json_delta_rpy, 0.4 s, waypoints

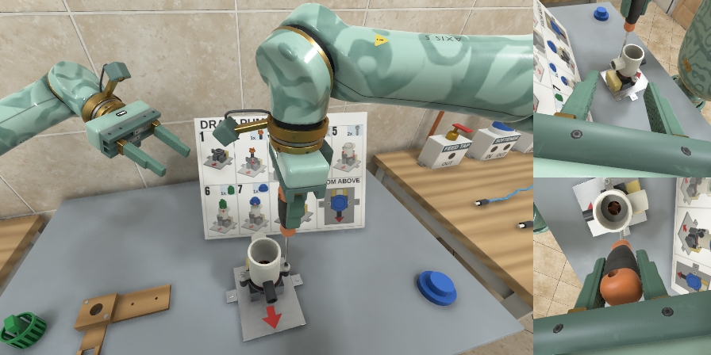R 436 9 229, -1 0 -100, 95 30 -1, 33. L 503 224 262, -23 -85 -47, -97 26 0, 54. Base. Head 8 39. Camera 192 12 488, 77 10 -63, 13 -99 0

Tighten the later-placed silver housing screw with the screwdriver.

{"right": {"position": {"x": 1.7, "y": -3.3, "z": -3.5}, "rotation": {"roll": 0.1, "pitch": -0.3, "yaw": -52.1}, "grip": 0.21}, "left": {"position": {"x": 0.4, "y": -0.1, "z": 0.0}}, "base": {"forward": 0.1, "left": 0.0, "turn_left": 0.0}}
